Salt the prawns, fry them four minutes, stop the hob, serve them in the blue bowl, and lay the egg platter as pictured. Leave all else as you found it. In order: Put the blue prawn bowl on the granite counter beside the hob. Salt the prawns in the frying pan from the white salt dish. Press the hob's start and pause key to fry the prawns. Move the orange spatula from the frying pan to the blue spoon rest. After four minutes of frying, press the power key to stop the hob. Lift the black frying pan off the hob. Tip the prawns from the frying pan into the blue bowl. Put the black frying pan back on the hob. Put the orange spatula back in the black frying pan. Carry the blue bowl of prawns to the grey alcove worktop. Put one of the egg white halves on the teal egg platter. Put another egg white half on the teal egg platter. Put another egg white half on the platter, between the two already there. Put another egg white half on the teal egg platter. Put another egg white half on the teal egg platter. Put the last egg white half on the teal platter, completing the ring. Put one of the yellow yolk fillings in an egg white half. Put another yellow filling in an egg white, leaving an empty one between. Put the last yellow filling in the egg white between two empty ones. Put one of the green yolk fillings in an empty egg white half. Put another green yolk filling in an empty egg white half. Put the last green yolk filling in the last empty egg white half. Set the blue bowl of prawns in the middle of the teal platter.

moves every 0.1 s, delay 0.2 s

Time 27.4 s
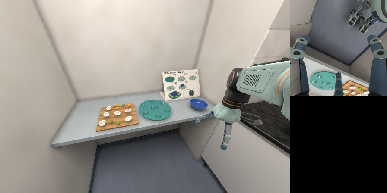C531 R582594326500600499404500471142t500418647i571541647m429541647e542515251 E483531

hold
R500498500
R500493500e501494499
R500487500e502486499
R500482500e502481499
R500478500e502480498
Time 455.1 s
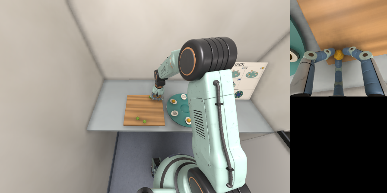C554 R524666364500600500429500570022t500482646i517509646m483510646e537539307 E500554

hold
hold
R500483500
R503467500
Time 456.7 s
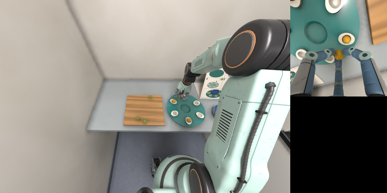C554 R568651357500600500443500582022t500482646i517509646m483510646e559527296 E500554

R550503492500506499500
R548506492500506499500
R539511494
R527515496
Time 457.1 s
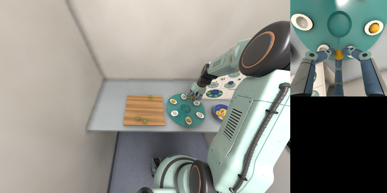C554 R590651353499600500452499588022t500482646i517509646m483510646e569528295 E500554

R514511498
R504503500500500499500
hold
hold
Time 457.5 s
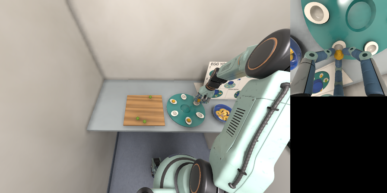C554 R603656351499600500455499589022t500482646i517509646m483510646e576532297 E500554

hold
hold
R501508501
R501516501
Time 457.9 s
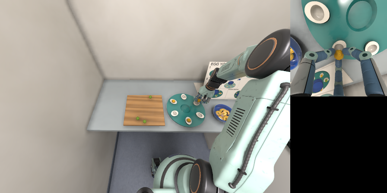C554 R603656351500600500455500589022t500482646i517509646m483510646e576532297 E500554

R501518501
R501515501i496498499m505497498
R500509500t500501499i499499499m502499499
Rt500499500i501500500m499501500
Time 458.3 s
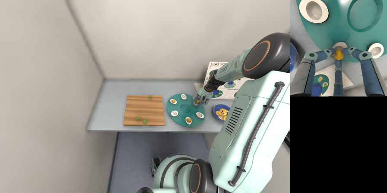C554 R603662352500600500455500589022t500482646i517509646m483510646e577535300 E500554

Rt500497500i503502500m497502500
Rt500495500i504503500m495503500
Rt500493500i506504500m494503500
Ri504502500m496502500
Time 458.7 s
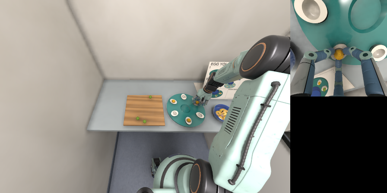C554 R603664352500600500455500589025t500480646i518510646m482511646e578536301 E500554

hold
hold
hold
R499484500
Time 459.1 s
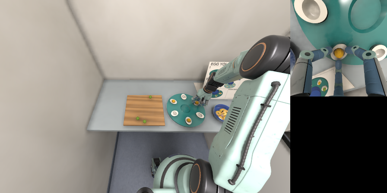C554 R603664352500600500455500589037t500474646i523513646m477513646e577536301 E500554

R496469500t500498500i502501500m498501500
R480471502
R464482506
R455493508
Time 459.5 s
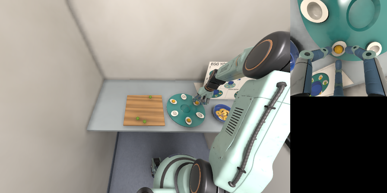C554 R603659352500600500455500589038t500473646i523513646m477513646e576532297 E500554

R450500508
R451502508
R451502508
R451502508
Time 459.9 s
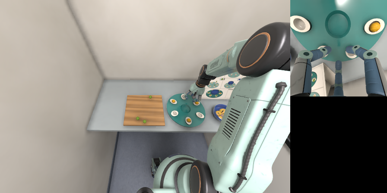C554 R587653354501600500455500589041t500471646i525514646m475514646e566528296 E500554

R451502508
R450502507
R450502507
R451502508
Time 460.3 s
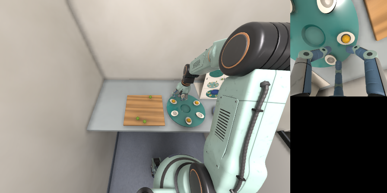C554 R563654358501600500455500589042t500471646i525514646m475514646e556529298 E500554

R450502508
R451503508500500501500
R451502508
R451502507
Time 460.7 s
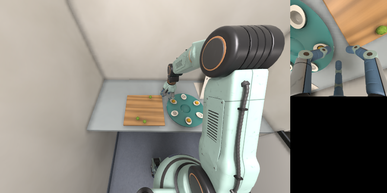C554 R543654361501600500455501589042t500471646i525514646m475514646e546531300 E500554

R452502507
R460502506
R470502505
R484501502
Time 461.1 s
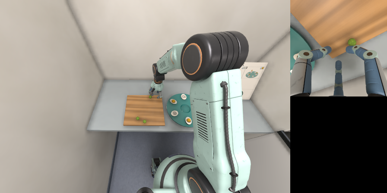C554 R522655365501600500455501589042t500471646i525514646m475514646e536535303 E500554

hold
R500499500
hold
hold
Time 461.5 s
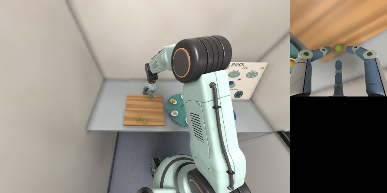C554 R511656366501600500455500589042t500471646i525514646m475514646e532537304 E500554

hold
R501511501
R501521502
R501523502
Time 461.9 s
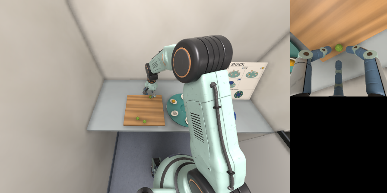C554 R511656367500600500455500589042t500471646i525514646m475514646e532537304 E500554

R501520501
R500512500
hold
R500500500
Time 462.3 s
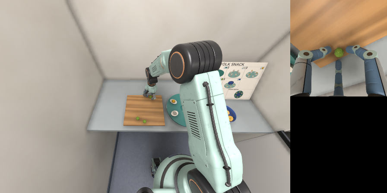C554 R511665367500600500455500589042t500471646i525514646m475514646e531542308 E500554

Rt500505500i495498500m505498500
Rt500511500i490495500m510494500
R500501500t500511500i490495500m510494500
Rt500503500i498499500m502499500
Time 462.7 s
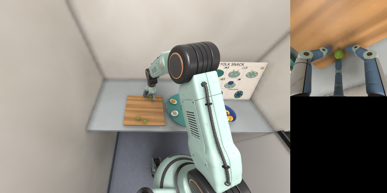C554 R511666367500600500455500589040t500472646i524514646m476514646e531542308 E500554

R500500500t500503499i495497498m505497498
Rt500504498i494496497m506497497
Rt500506498i493495497m507496497
hold
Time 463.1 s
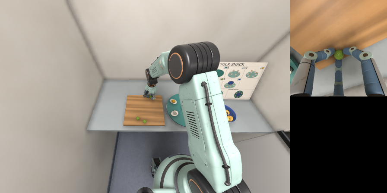C554 R511666367500600500455500589024t500481647i518511646m483510646e531542308 E500554

hold
R500483500
R502467498
R511464491500501500500
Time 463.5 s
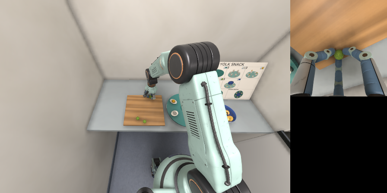C554 R511666367500600500455500589022t500482646i517510646m484509646e531542308 E500554

R521471482500503500500
R530483474500504500500
R536495469499505500500
R538500468499505500500
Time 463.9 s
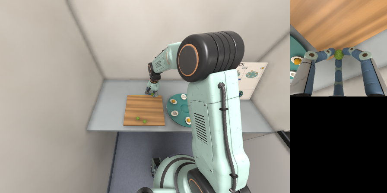C554 R516652363500600501456500590022t500482646i517510646m484509646e535532300 E500554

R538500467500505500500
R538500467500505500500
R539501466499505499500
R538503467499504499500
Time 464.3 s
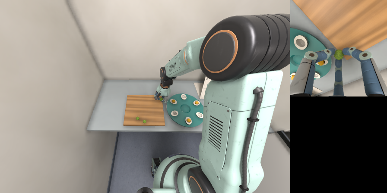C554 R530651351500600501462499593022t500482646i517510646m484509646e543523291 E500554

R536506469499504499500
R529511475
R521515482
R511511491
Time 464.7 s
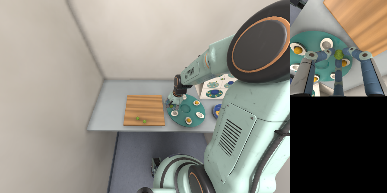C554 R549652334500600500470500595022t500482646i517510646m484509646e550518284 E500554

R503503498
R500500499500500500500
hold
hold
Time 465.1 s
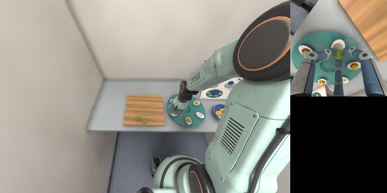C554 R554656329500600500470500595022t500482646i517510646m484509646e553519285 E500554

R502508500
R503517500
R503519500
R501515500t500504498i495497498m504498498
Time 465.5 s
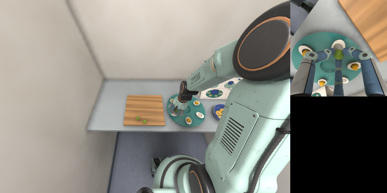C554 R555658329500600500470500595022t500482646i517510646m484509646e553519286 E500554

R500509500t500501499i498499499m501499499
R500504500t500499500i501501500m499501500
Rt500497500i503502500m497502500
Rt500494500i505503500m496503500
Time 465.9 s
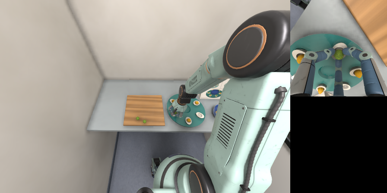C554 R555664329500600500470500595022t500482646i517510646m483509646e553523291 E500554

Rt500491500i507503500m494504500
Rt500494500i508504501m493504501
Ri507503501m493504501
Rt500500501i506503502m494503502
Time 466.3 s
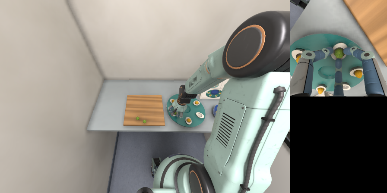C554 R556664329500600500470500595031t500475646i520512645m480512645e553523292 E500554

hold
Ri501500501m500500501
Rm502499500
Ri499500500m503498499
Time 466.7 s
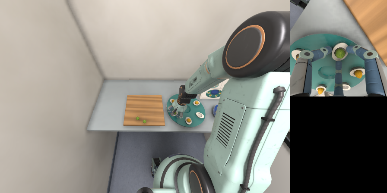C554 R555664329500600500470500595043t500473647i526515647m474515647e553523292 E500554

R500498500m503498499
R499485500i498499500m503498499
R496472499t500498500i499500500m500500499
R482472495500497500500m499501500
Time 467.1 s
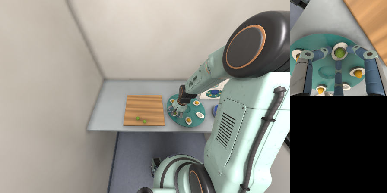C554 R556664329500600500470500595041t500473647i526515647m475514647e553523291 E500554

R467482491500494500500
R458493489500493500500
R454499487499492500500
R454503487499491501500
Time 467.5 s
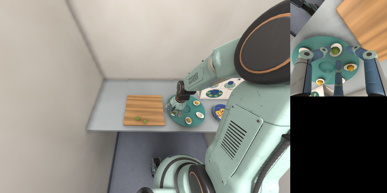C554 R550654328500600501467500595041t500471647i525515647m476514646e550517282 E500554

R454504488500491501500
R452504487500492501500
R452503487500492501500
R453503487500492501500
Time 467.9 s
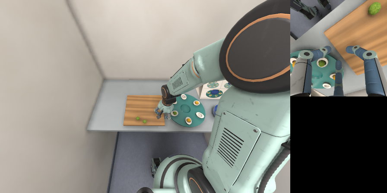C554 R528654322501600500454500589042t500471647i525515647m475514646e541516280 E500554

R455503488500492501500
R462503490499493501500
R471503492499494501500
R484501496
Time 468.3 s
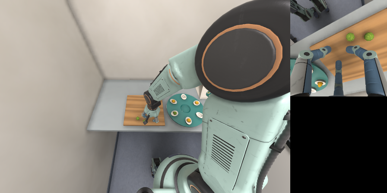C554 R508655316501600501444500583042t500471647i525515647m475514646e532518279 E500554

hold
hold
hold
R499511499
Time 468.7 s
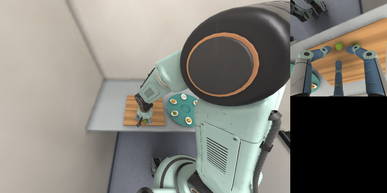C554 R500656314500600500440500580042t500471647i525515647m475514646e528519279 E500554

R498522499
R499524500
R500519500
R500511499
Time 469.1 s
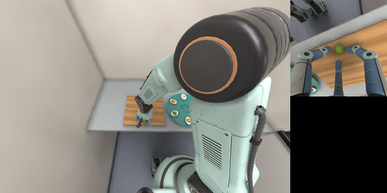C554 R499661314500600500440500580042t500471647i525515647m475514646e525521282 E500554

hold
hold
Rt500507499i494496499m505497500
Rt500513499i489493499m510494500
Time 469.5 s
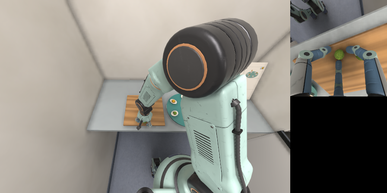C554 R499666314500600500440500580042t500471647i525515647m475514646e523525286 E500554

Rt500513500i489493500m510494500
Rt500502499i498498499m503498499
Rt500504498i494497497m506497497
Ri493496496m506496496
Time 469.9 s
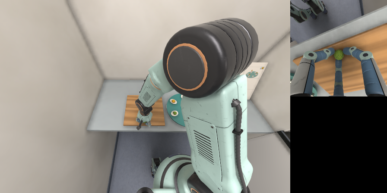C554 R499666314500600500440500580026t500480646i518511646m481511647e523524286 E500554

Rt500506498
Rt500505498
Rt500504499i495497498m505498499
Rt500503499i496498498m504499499
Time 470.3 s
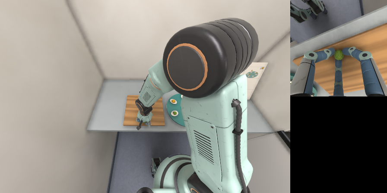C554 R499666314500600500440500580022t500481646i517510646m483509646e523524286 E500554

Rm504498499
R500497500
R500482500
R503467502
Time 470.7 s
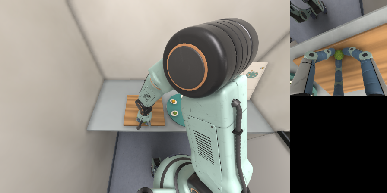C554 R499666314500600500440500580022t500482646i517510646m483510646e523524286 E500554

R515466509500502500500
R528472518500504500500t500504498i495497498m505497498
R538485525500506500500i495496498
R543495529500507499500t500505498i494496497m506497497
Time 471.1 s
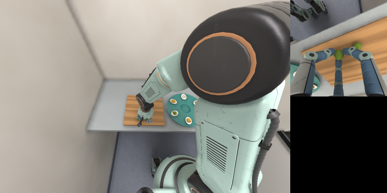C554 R502655316500600500441500580022t500482646i517510646m483510646e530518279 E500554

R545500531500507499500
R546501530500507499500
R545500529500507499500
R546500530500508499500
